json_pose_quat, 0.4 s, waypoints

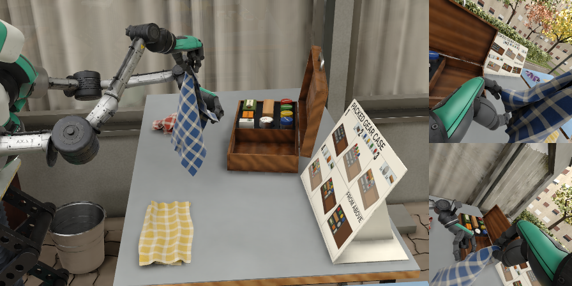R 625 114 1196, 29 25 -92, 70 61 38, 0, tips 15 33 125, 24 47 125, 6 47 126, -10 43 56, -22 42 51. L 653 188 1003, -17 -90 -41, -99 15 8, 40, tips 15 -20 124, 24 -74 125, 7 -74 125, -10 -40 66, -21 -39 59. Base. Camera 621 -1340 1702, 4 89 -46, 100 -6 -3
{"right": {"position": [0.625, 0.114, 1.196], "rotation": [0.081, 0.406, 0.893, 0.178], "gripper": 0.000, "thumb": [0.015, 0.033, 0.125], "index": [0.024, 0.047, 0.125], "middle": [0.006, 0.047, 0.126], "ring": [-0.010, 0.043, 0.056], "little": [-0.022, 0.042, 0.051]}, "left": {"position": [0.653, 0.188, 1.003], "rotation": [0.432, 0.564, -0.623, 0.328], "gripper": 0.040, "thumb": [0.015, -0.020, 0.124], "index": [0.024, -0.074, 0.125], "middle": [0.007, -0.074, 0.125], "ring": [-0.010, -0.040, 0.066], "little": [-0.021, -0.039, 0.059]}, "base": [0.000, 0.000, 0.000]}

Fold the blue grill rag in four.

{"right": {"position": [0.625, 0.115, 1.196], "rotation": [0.081, 0.407, 0.892, 0.179], "thumb": [0.017, 0.049, 0.120], "index": [0.021, 0.041, 0.122], "middle": [0.005, 0.039, 0.122], "little": [-0.021, 0.041, 0.052]}, "left": {"thumb": [0.015, -0.019, 0.124], "little": [-0.022, -0.039, 0.059]}}
